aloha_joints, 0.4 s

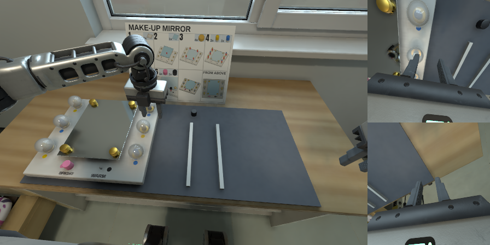R joints 96 94 -103 126 86 -85 50, 301 -384 156, 0 0 -100, -30 -95 0, 30. L joints 74 35 -83 96 -103 89 -123, 454 137 112, 0 0 -100, -6 -100 0, 44. Torso joints 402. Base. Head 5 52. Camera 115 6 508, 61 5 -79, 8 -100 0
[1.294, 0.616, -1.446, 1.683, -1.794, 1.561, -2.144, 0.40, 1.682, 1.644, -1.797, 2.205, 1.495, -1.485, 0.866, 0.27, 0.402, 0.000, 0.000, 0.000, 0.079, 0.907]

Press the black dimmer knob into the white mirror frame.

[1.334, 0.277, -1.456, 1.267, -1.802, 1.552, -2.203, 0.40, 1.682, 1.645, -1.797, 2.204, 1.496, -1.484, 0.864, 0.27, 0.402, 0.000, 0.000, 0.000, 0.079, 0.907]
